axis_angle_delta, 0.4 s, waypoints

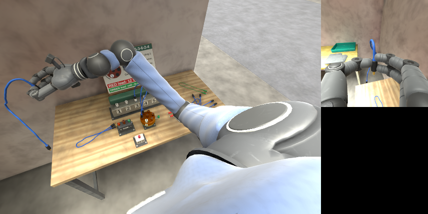R 710 68 545, 48 84 -26, 86 -50 -2, 7, tips 0 -17 158, 15 9 161, -15 16 160. Base. Head -38 50. Camera 117 -54 899, 50 -40 -77, -62 -78 0

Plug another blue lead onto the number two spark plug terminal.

position: 0.0 0.0 0.0; gripper: 0.0; thumb: 0.0 0.9 -0.5; index: 0.0 -0.9 -0.5; middle: 0.0 -0.8 -0.3
base: 0.0 0.0 0.0
